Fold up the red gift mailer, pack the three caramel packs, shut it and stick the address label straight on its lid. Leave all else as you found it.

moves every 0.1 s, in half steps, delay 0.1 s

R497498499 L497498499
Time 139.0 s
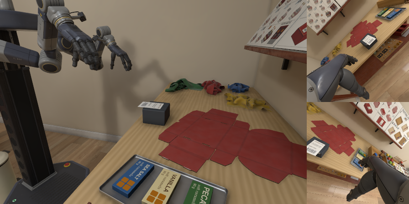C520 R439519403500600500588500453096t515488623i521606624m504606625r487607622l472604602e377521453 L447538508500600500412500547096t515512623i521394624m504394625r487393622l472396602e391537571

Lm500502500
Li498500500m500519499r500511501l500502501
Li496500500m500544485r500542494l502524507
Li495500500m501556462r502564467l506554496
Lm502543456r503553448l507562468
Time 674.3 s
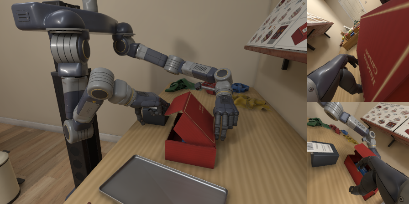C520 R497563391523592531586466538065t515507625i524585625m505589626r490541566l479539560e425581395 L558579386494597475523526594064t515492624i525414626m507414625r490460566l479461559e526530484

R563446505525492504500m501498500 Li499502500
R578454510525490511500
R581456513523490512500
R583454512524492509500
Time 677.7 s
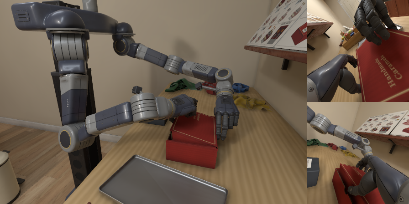C520 R526565395527578557576446537064t518506625i524585625m506586625r490541566l479539560e431577378 L559579386494597475524526594064t514493625i523414625m507414625r490460566l479461559e526530484

R468510509t489508499 Lt501501500i502500500
R470518508t492505499 Lt501494500i500503500m500503500r500500499l500500499
R480528505t496500499 Lt501487499i500507500m499507499r500500497l501500497
R489538504t499494500 Lt501482498i500509500m499509499
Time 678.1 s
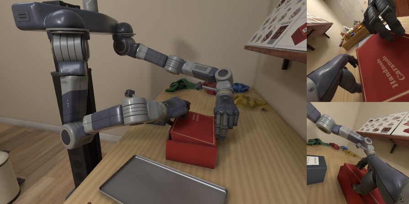C520 R520567396528577557575446537051t506519623i524585625m506586625r490541566l479539560e428579387 L558579386493597475524526594063t515492625i523414625m507414625r490460566l479461559e526530484

R497546506t500486501 Lt501489499i501506500m500505500r500500497
R503550510t500478503 Lt500499500i501503500m500499500r500500497l501500497
R505548513t500469504 Lt500506501i501500500m500496501
R505548513t500460505 Lt500508501i502499500m500496501r500500497
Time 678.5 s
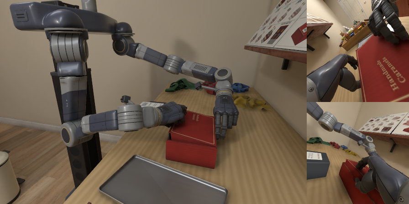C520 R517571395530577556574445537035t510536618i524585625m507587625r490541566l479539560e426580391 L558579386494597475524526594043t515478624i522419626m506422625r490460562l479461556e526530484

R508546514t501452505m499497500 L497502502t500508500i502498500m500497500r499499498l500499499
Rt502444504m499496500r499499500 Lt501507500i502497500m500497500
Rt503473499m499496500 Lr499499501l499499501
Rt503507500m499495500 Lt500504500r500500507l500501506
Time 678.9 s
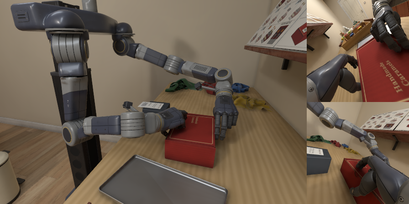C520 R519577397528578557575445538076t512496624i524586625m507589625r490541566l479539560e426581393 L558580386493597475524526594055t515487624i523417626m506417625r490459559l479460554e526531484

R495502503t501518502 Lt500504500i501498500m500498500
Rt500516501m499495500 Li501497500
Rm499494500
Rm499493500 Lt500501500
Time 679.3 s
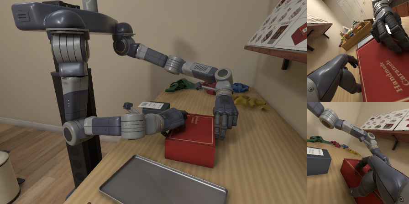C520 R518577397529577557575445537068t515504624i524586625m506589625r490540566l479539560e426581394 L558579386493597475525525594061t515491624i523415626m506415625r490460566l479461559e526530484

hold
Rm500492500
Re508502507
Rm500491500
R498498504499500503500t500505500i500496500m500497500 L498494501t500496500i501503500m500504500
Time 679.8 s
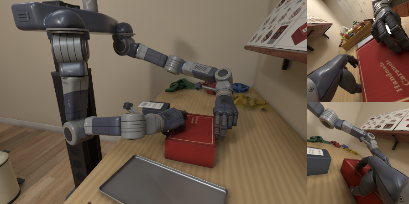C520 R518577397529577557575445537064t515508624i524586625m506589625r490540566l479539560e427581395 L558579386493597475525526593063t515492624i523414626m506414625r490459566l479461560e526530484

R498480508499502503500t500513500i500488500m500499500e506500503 L510472501500502500500t500495500i500510500m500510500
R497456511498504501500t500513500i500488500m500501500 L520446507500504500500t500495500i500510500m500505500
R493424508499506498500t500511500i500488500m500502500 L523422531t500496500i500505500m500505500
R490406510500512496500t500509500i500495500 L520414558t500496500i500503500m500503500e521462552
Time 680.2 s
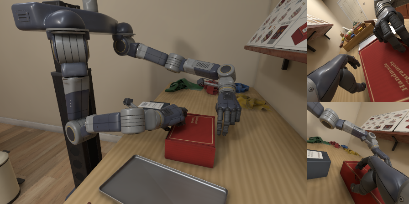C520 R518573398529577556576445536049t515517624i524576625m506587625r490540566l479539560e428581396 L560573386493597476526526593051t515488624i524422626m506421625r490459566l479461560e527527483

R496426544500524484500t500507500i500495500 L514424584500496500500t500496500i500501500e521472587
R501458578501538474500t500501500i500496500 L505442599500490500500t500501500m501500500e512490609
R503478593502544471500t500502500i500496500 L497462606500486500500t501487498i499507499m500506499r500500498l500500499e500502616
R504488590499542470500t500503500m500497500e387454633 L491476605500486500500t500498500i500501500m500501500r500501500l500499500e490506610
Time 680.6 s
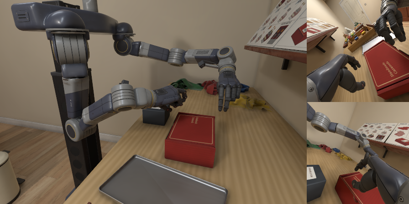C520 R519558407547573550575437522038t515526624i524569625m506588625r490540566l479539560e422581407 L564557403494597475523525594045t515484624i524424626m506424625r490459566l479461560e531521501

R505496585498540473500t500499500m500498500e376442586 L488484599500486500500i500499500l500499500e480508602
R506500578499540475500t500501500m500490500e386440550 L490486594501484502500m500497501r500500501l500500501e475508596
R507498575501540474500m500488500 L491488591501486502500e470506587
R507498575499538475500m500488500 L490486587500486500500m500499500e466504580
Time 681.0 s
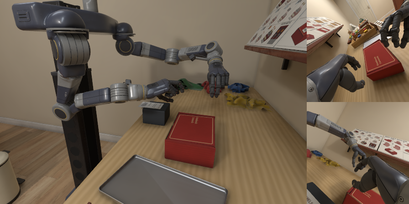C520 R521556425574561530563423500035t515526624i524566625m506585625r490540566l479539560e397569428 L562553426498597475511526596042t515481624i524425625m506425625r490460566l479460560e526523526

R506500570499536478500m500488500 L490486587500486500500e462504573
R501500546500524484500t501508498i500495499m500497499r500500499l500500499 L490486594501486502500e454502576
R499498514500510493500t500499500i501500500m500498500r501500500l500501500 L490484606501484502500e444502579
R498498501t500501500i500499500m500498500 L488482611501482502500e436504577
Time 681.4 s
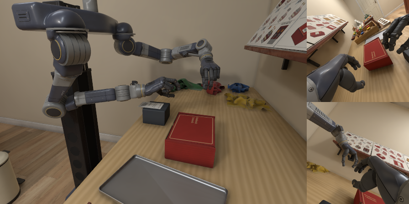C520 R523555439587548510549414487025t515528624i524566625m506570625r490540566l479539560e390566424 L560550446500597474500526597043t515482624i524424625m506424625r490460566l478461560e517524544

Rt501510497i499495498m500492498r500501498l500500498 L486482608500484500500e434502569
Rt500498501i500502500m500496500r500501500l501500500 L490488571502490499500
L495496524
Rl500500501 L500500500501500502500
